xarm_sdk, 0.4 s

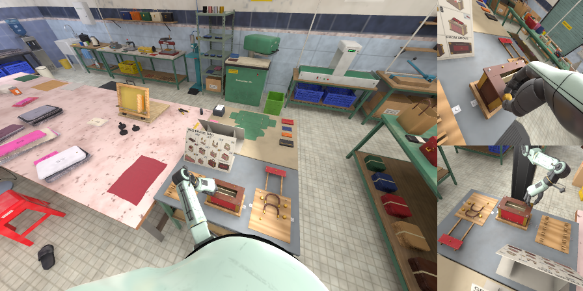R 475 261 157, 1 0 -100, 54 -84 0, 16, tips 20 38 148, 30 73 150, 8 73 150, -13 51 68. Base. Head 23 46. Camera 104 32 1011, 64 27 -72, 39 -92 0
arm.set_servo_cartesian([475.5, 261.3, 157.0, 179.8, -0.5, 32.7])
arm.set_gripper_position(119)
arm.move_thumb(19.8, 37.8, 148.2)
arm.move_index(30.5, 73.1, 149.7)
arm.move_middle(8.0, 72.9, 149.7)
arm.move_ring(-13.4, 51.4, 67.5)
base.move(0.0, 0.0, 0.0)
head.move(23.0, 45.7)

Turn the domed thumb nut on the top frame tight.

arm.set_servo_cartesian([475.8, 260.3, 157.7, 179.9, 0.1, 23.5])
arm.set_gripper_position(10)
arm.move_thumb(21.2, 49.4, 144.9)
arm.move_index(29.7, 68.7, 147.8)
arm.move_middle(7.7, 66.3, 147.0)
arm.move_ring(-13.3, 50.5, 67.9)
